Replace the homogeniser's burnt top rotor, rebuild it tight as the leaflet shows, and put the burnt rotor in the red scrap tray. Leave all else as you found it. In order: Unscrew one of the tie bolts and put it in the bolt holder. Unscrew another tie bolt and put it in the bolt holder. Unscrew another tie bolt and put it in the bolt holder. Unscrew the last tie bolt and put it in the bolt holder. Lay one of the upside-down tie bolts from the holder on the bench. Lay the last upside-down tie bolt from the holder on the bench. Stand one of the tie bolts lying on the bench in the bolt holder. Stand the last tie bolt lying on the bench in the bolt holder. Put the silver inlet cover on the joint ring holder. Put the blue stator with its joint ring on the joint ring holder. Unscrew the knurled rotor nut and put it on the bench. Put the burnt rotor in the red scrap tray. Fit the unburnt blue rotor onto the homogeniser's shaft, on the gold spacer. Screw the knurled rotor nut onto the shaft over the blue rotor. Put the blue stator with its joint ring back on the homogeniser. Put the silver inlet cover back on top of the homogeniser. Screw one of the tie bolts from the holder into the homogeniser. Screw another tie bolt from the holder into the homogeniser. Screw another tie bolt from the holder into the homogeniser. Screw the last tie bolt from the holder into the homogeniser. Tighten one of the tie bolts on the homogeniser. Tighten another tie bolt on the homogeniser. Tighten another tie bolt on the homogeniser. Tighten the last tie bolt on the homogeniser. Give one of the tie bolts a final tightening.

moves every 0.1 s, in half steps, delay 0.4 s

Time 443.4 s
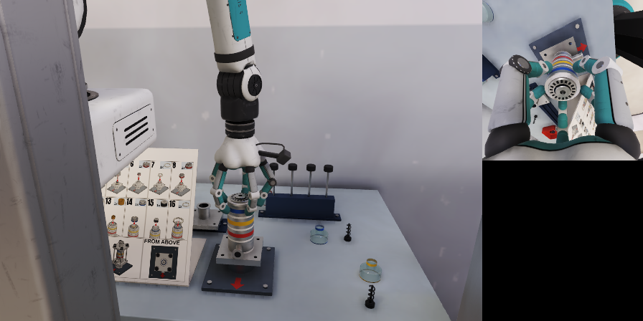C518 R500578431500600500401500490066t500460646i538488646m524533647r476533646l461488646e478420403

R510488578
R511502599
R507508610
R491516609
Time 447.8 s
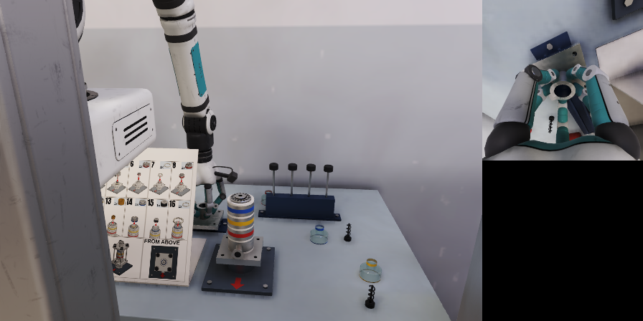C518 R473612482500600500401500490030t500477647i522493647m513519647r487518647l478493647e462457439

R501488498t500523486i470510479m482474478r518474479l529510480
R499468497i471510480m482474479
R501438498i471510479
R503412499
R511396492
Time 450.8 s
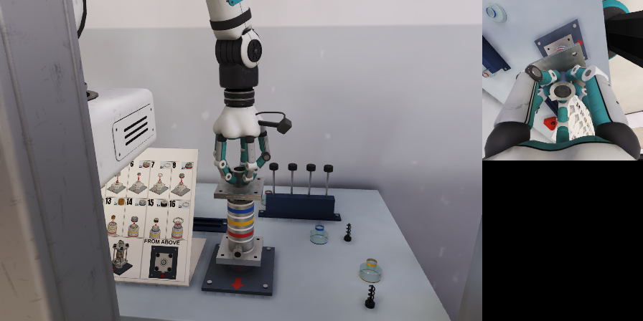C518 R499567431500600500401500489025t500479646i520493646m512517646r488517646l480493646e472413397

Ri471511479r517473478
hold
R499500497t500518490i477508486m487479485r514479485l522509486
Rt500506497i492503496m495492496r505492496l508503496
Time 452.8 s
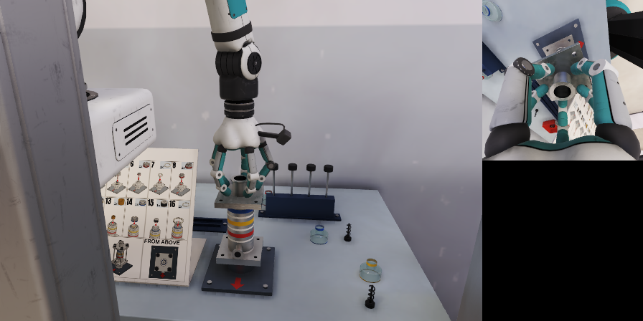C518 R499570431500600500401500489054t500465646i533489646m520528647r480528646l467489647e473415398

R499462497
R501480498
hold
hold
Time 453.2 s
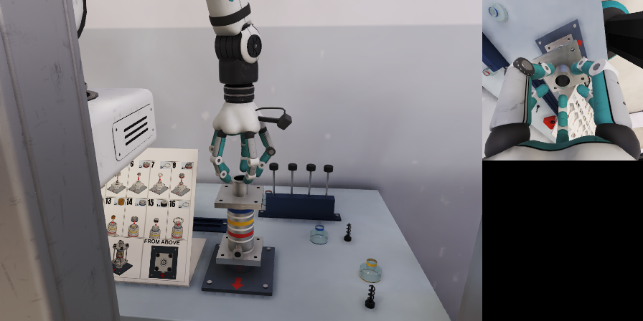C518 R499561431500600500401500489054t500465646i533489646m520528647r480529646l467489647e468409392

hold
R498498499l499500500
Rt500492503i511497503m505506502r495506503l488497503
R499498497t500475506i537488504m515521505r485520505l466489504
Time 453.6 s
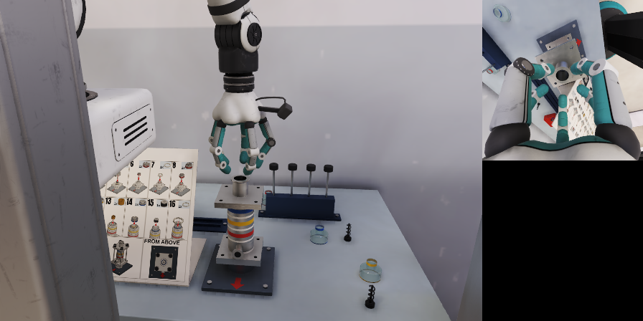C518 R499558431500600500401500489054t500465646i533489646m520528647r480529646l467489647e467408390

Rt500458503i560481494m523531503r475533503l444482496
Rt500459498i563480481m526536497r475534498l442481486
Rt500470495i544486479m519526495r481526495l460487484
Rt500485496i520494488l481494489
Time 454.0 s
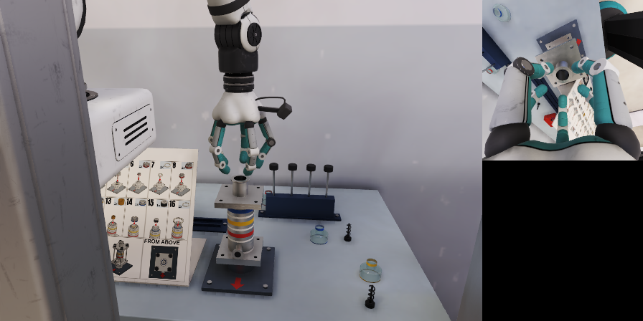C518 R499558431500600500401500489063t500460648i540487649m523532648r477532648l460487649e467408390

Ri510497493l488496491
Rr499502499l490497492
R500500500500502500500t500505499i502499498m499499499r501499499
R503500506500508500500t500508500m497496500r503496500
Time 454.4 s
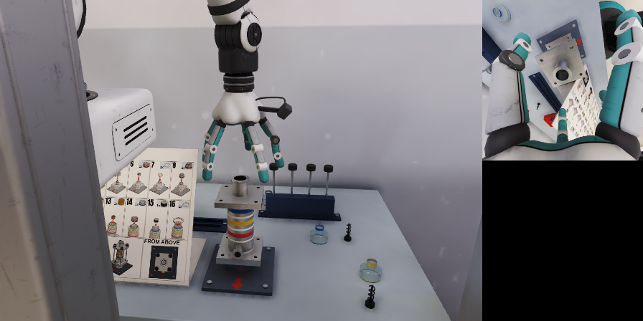C518 R499558431500600500401500489158t500411648i609465633m552571647r448571648l397467637e467408390

R507498517500514500500t500511500m495494500r505494500
R512500529500524500500t500510500m495492500r506492500
R517500541500534500500t500508500m494492500r506492500
R522500553500542500500t500505499m494492499r506492499
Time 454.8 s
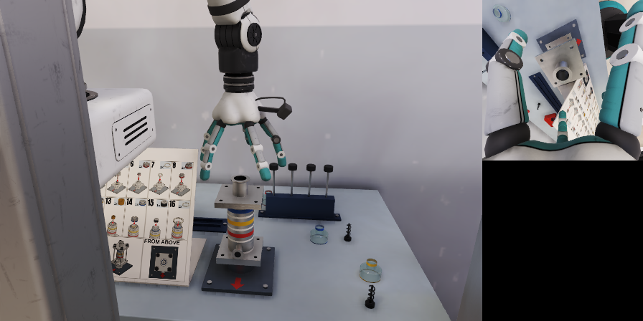C518 R500558432500600500400500491157t500415647i612464630m551570647r449571647l388464630e467408391

R523500562500550500500t500504500m494492500r506492500
R523502567500554500500t500505500m494491500r506491500
R525502568503556499500t500506500m494491500r506491500
R528504567503556499500t500507500m493491500r506491500
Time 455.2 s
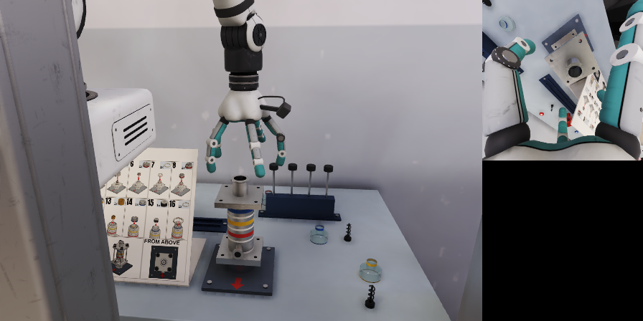C518 R502559439500600500401500511135t500426647i612464630m545562647r455562647l388464630e468410394

R528506567500556500500t500507500m493491500r507491500
R525510568500556500500t500508500m493491500r507491500
R525514568501556498500t500508500m493491500r507491500
R526518566503554499500t500508500m493490500r507491500
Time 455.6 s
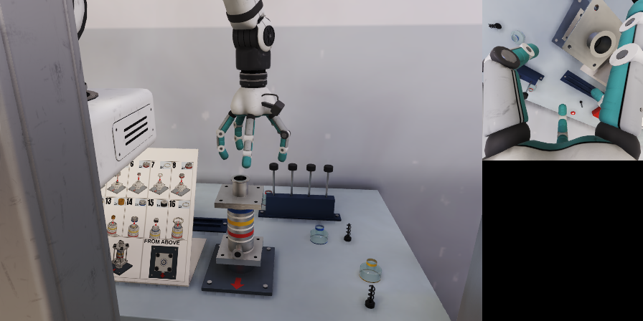C518 R508559453500600500413500549113t500432647i612464630m537551647r463551647l388464630e471415401

R524520565502552501500t500508500m493490500r507490500
R524522565500554500500t500509500m493490500r507490500
R524522565501554498500t500510500m493491500r507490500
R525522563503552499500t500511500m493491500r507491500
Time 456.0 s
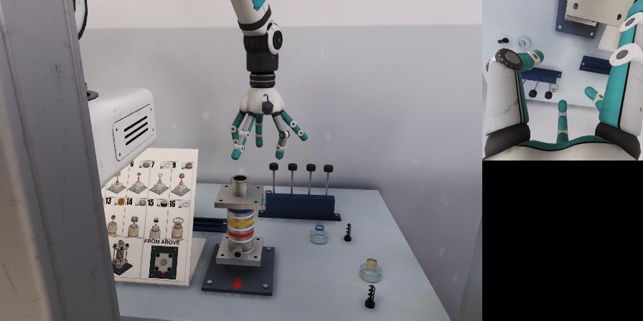C518 R514563470500600500444500583086t500443647i612464630m528539647r472539647l388464630e476426412

R522520560503550499500t500511500m497495500r503495500
R520520552501542498500t500511500m497496500r503496500
R516524543500534500500t500511500
R512530529502526501500t500503499m497496499r503496499
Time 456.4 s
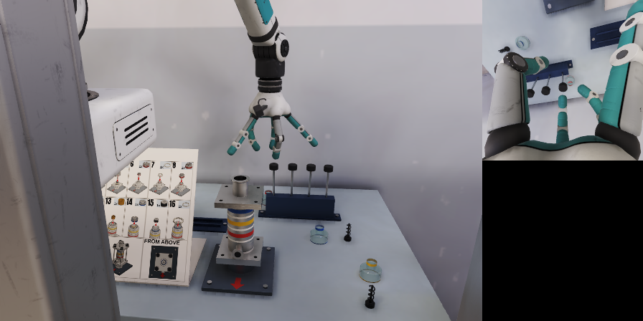C518 R519568485500600500480500598059t500456647i612464630m520527647r480527647l388464630e479437420

R507536520503518499500t500511495i499500501m493490495r507490495l503501502
R504540509501510498500t500503500i501500499m501500500r500500499l500500499
R501542503t500504499i500500499m499498499r501498499l501500500
R498534499t500508497i498501502m497495497r503495497l503501503
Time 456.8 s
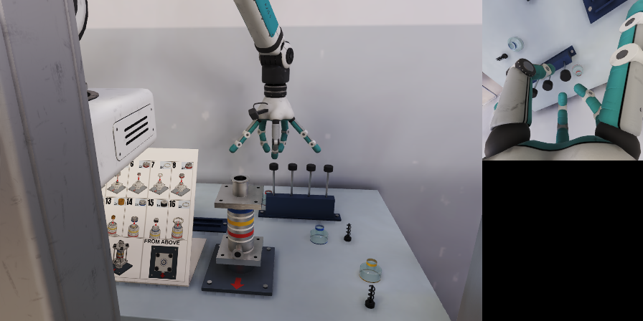C518 R523573494500600499505501600045t500468647i612464630m517524647r483524647l388464630e481445425

R499522497t500499501i503499497m502503501r498503501l499500500
R499508497i504499496r497505502l498499499
Rm504506503r496506503
Ri503499497l499499499
